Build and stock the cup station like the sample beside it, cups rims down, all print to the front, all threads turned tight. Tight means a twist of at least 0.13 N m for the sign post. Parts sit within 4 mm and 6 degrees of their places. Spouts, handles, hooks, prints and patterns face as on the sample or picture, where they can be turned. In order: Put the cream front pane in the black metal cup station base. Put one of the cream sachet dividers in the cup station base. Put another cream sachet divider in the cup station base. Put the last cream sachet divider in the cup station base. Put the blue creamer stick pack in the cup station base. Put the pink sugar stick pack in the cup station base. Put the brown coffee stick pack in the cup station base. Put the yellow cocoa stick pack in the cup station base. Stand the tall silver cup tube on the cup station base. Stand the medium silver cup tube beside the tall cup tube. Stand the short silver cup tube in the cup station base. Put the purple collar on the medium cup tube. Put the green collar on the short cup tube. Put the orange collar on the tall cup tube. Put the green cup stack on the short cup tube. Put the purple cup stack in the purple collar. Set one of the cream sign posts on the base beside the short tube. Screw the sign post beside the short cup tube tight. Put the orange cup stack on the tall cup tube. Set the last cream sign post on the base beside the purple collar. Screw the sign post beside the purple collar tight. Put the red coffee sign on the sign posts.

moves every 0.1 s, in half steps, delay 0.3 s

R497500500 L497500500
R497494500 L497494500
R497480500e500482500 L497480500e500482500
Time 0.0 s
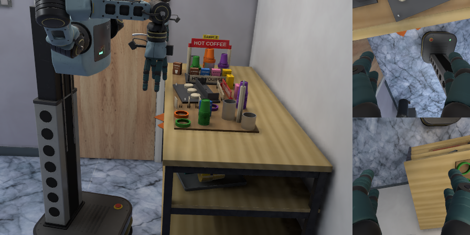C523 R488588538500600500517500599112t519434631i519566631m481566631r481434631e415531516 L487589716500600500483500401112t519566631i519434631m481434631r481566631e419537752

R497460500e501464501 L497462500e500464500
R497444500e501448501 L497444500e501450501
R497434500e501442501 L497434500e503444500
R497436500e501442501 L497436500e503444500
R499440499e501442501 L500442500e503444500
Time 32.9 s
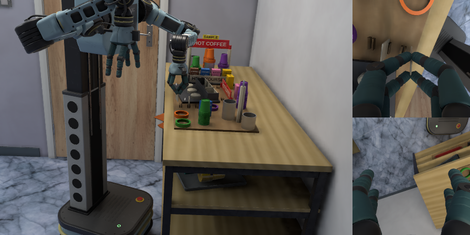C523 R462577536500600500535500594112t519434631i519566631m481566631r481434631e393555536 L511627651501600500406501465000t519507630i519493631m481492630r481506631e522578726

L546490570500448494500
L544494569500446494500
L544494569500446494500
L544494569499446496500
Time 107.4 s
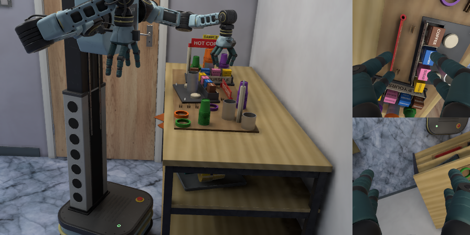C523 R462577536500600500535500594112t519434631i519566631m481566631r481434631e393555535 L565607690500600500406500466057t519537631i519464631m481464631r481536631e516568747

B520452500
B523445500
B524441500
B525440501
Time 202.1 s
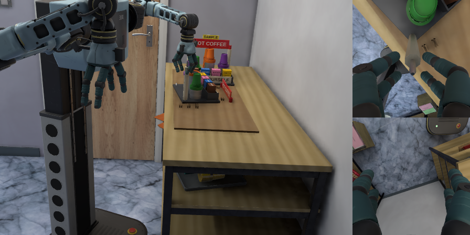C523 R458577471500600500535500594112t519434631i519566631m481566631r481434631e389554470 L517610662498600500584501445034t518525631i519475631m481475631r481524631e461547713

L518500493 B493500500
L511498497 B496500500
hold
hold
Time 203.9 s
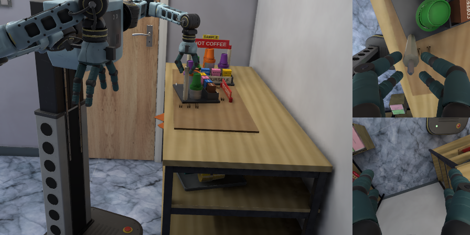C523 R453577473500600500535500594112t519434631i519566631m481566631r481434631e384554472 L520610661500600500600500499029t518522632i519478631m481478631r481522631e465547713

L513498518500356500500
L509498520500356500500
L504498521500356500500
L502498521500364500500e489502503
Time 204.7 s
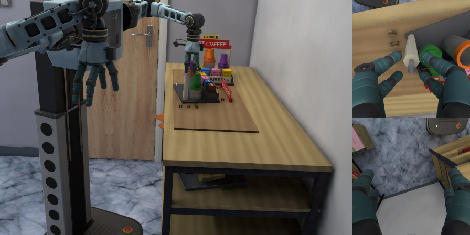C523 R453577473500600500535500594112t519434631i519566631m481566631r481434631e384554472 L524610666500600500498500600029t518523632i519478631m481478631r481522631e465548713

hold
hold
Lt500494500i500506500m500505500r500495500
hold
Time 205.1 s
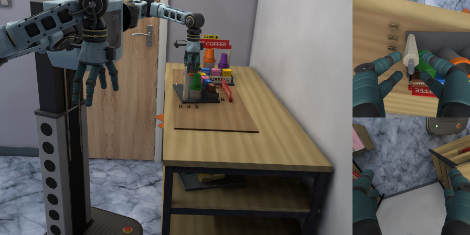C523 R453577473500600500535500594112t519434631i519566631m481566631r481434631e384554472 L524610667500600500482500598029t518523632i519478631m481478631r481522631e464548713

Lt500494500i500506500m500505500r500495500
Lt500498500i500502500m500505500r500495500
Lt500493497i500510496m500508497r500492497
Lt500487494i500519492m500516493r500484493
Lt500484493i500524489m500519491r500480490
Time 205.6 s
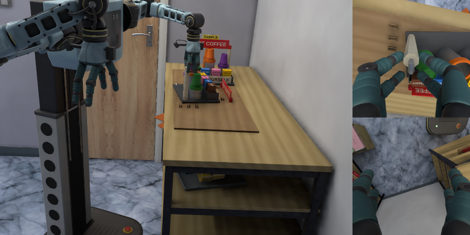C523 R453577473500600500535500594112t519434631i519566631m481566631r481434631e384554472 L524610667500600500483500598020t518518632i519481632m481483631r481517631e464548713

Li500524489
L497498497500516500500
L499498493501544499500r500490495
L496498487501578499500
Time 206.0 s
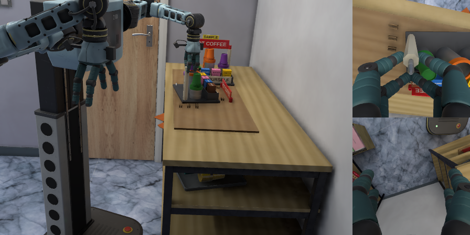C523 R453577473500600500535500594112t519434631i519566631m481566631r481434631e384554472 L524610667500600500483500598017t518516631i519483631m481494627r481505627e464548713

L494498483500610500500
L491498480500630500500
L486498480500640500500
L483498483500644500500e501506501
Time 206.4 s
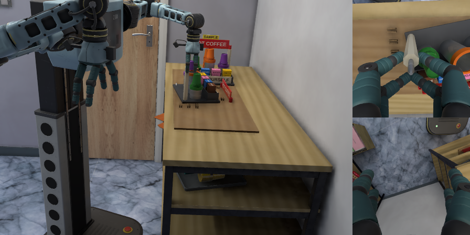C523 R454577473500600500535500594112t519434631i519566631m481566631r481434631e384554472 L524610665500600500528500596017t518516631i519483631m481494627r481505627e465547713

L480498486500646500500
L477498489500646500500
L474498495500646500500
L475498500500644500500
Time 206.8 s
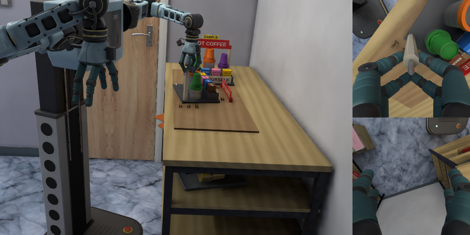C523 R453577473500600500535500594112t519434631i519566631m481566631r481434631e384554472 L522610662500600500584500554017t518516631i519483631m481494627r481505627e466548713

L475498503500644500500
L476498507500644500500e476498504
L479498513500646500500e477502503
L480498517500646500500e476504502
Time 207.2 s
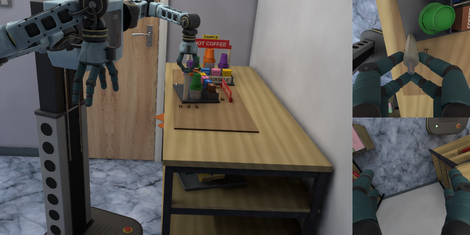C523 R453577473500600500535500594112t519434631i519566631m481566631r481434631e384554472 L518610661500600500594500465017t518516631i519483631m481494627r481505627e463547713

L486498520500646500500
L489498523500646500500
L493498524500646500500
L499498524500644500500
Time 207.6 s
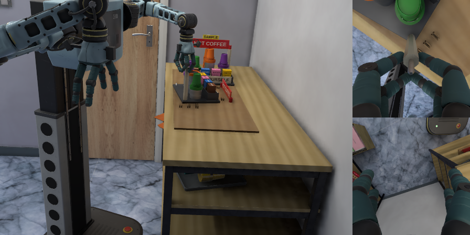C523 R453577473500600500535500594112t519434631i519566631m481566631r481434631e384554472 L516610664500600500547500412017t518516631i519483631m481494627r481505627e459547714

L503500523500644500500e487498502
L507500521500646500500e493504501
L511498520500646500500e500506500
L516498515500646500500e506502500
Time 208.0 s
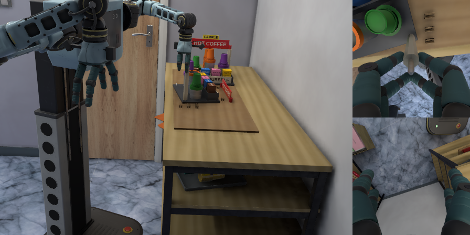C523 R453577473500600500535500594112t519434631i519566631m481566631r481434631e384554472 L515610667499600500467500405017t518516631i519483631m481494627r481505627e456545714

L518498513500646500500e513502498
L521500507499646499500e511502500
L521500501499646499500e520502497
L517498500500620500500e514500500
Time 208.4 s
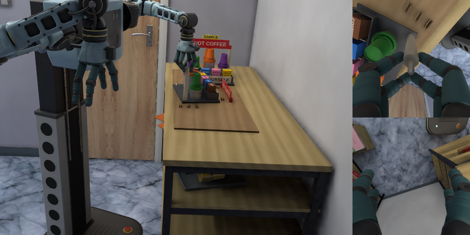C523 R453577473500600500535500594112t519434631i519566631m481566631r481434631e384554472 L518610670499600500405500470017t518516631i519483631m481494627r481505627e457546714

L510498499500576500500e513502498
hold
L500498500500512500500
hold
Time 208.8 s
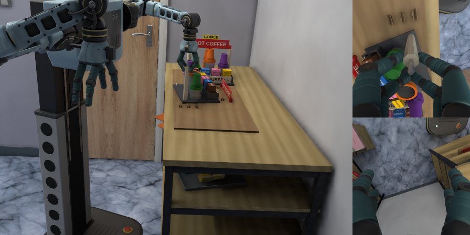C523 R453577473500600500535500594112t519434631i519566631m481566631r481434631e384555472 L521610670500600500405500531017t518516631i519483631m481494627r481505627e459546714

hold
hold
L497498500500496500500t500489496i500518493m500507497r500493497
L497498500500490500500t500496499i500506498m500502499r500498499
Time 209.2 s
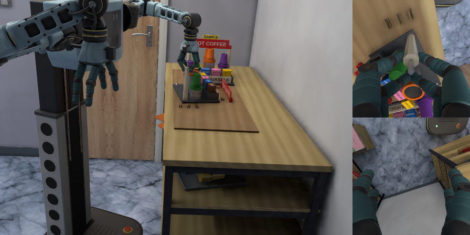C523 R453577473500600500535500594112t519434631i519566631m481566631r481434631e384555472 L521610670500600500406500534017t518516631i519483631m481494627r481505627e459546714

L493498501500464500500t500501500i500499500m500499500r500501500
L487500502500434500500t500503500i500497500m500497500r500503500
L480500500500398500500t500505500i500495500m500495500r500505500
L477500497500372500500t500506500i500494500m500490502r500510502e480498503
L477498495500356500500t500503500i500497500m500489503r500511503e484502502
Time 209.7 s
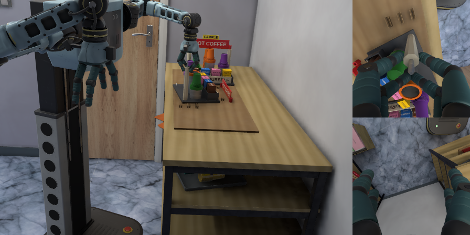C523 R453577473500600500535500594112t519434631i519566631m481566631r481434631e384555472 L521610670500600500402500518021t518518631i519481631m481492627r481507627e459546714

L479498490500350500500m500490503r500510503e487502502
L480500486500348500500r500507502e494502500
L483500483500348500500m500496501e497502500
L487500479500348500500r500503501e501500501
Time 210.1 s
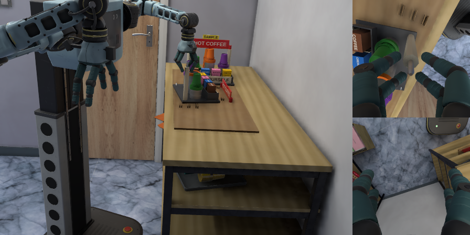C523 R453577473500600500535500594112t519434631i519566631m481566631r481434631e384554472 L517610669500600500423500436030t518523631i519477631m481481630r481519630e456546714

L493498476500348500500m500498501e511502500
L498500476500346500500e517504500
L504500479500346500500e521504498
L508500480500346500500e524504498
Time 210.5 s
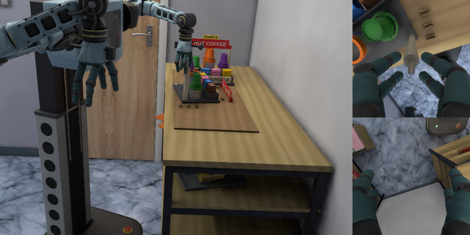C523 R453577473500600500535500594112t519434631i519566631m481566631r481434631e384554472 L515610666500600500498500400030t518523631i519477631m481478631r481522631e457546714

L513498482500348500500e528504497
L515498484500348500500e525502497
L518500490500348500500e525504497
L520500494500348500500e523506497
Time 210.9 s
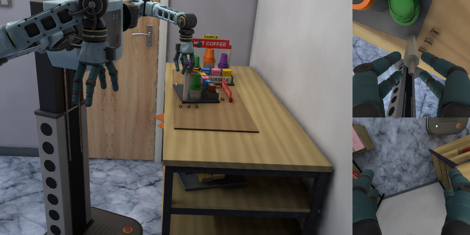C523 R453577473500600500535500594112t519434631i519566631m481566631r481434631e384554472 L517610662500600500575500434030t518523631i519477631m481477631r481522631e460547714

L523498500500348500500e520506497
L523500505500346500500
L520500508500346500500
L517500514501346499500
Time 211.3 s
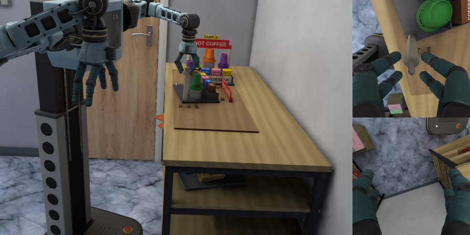C523 R453577473500600500535500594112t519434631i519566631m481566631r481434631e384554472 L521610661500600500599500515030t518523631i519477631m481477631r481522631e464548713

L514498517501348499500
L510498521500348500500e494500503
L506498523500348500500e492504503
L500500525500348500500e486504503
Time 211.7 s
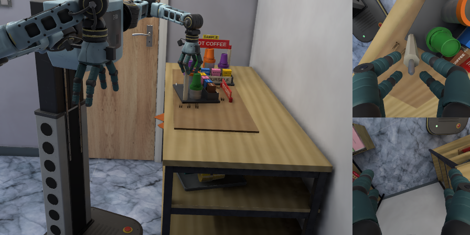C523 R453577473500600500535500594112t519434631i519566631m481566631r481434631e384555472 L523610663500600500561500579030t518523631i519477631m481477631r481522631e466547713

L496500524500356500500
L494500517500396500500
L494498509500442500500
hold
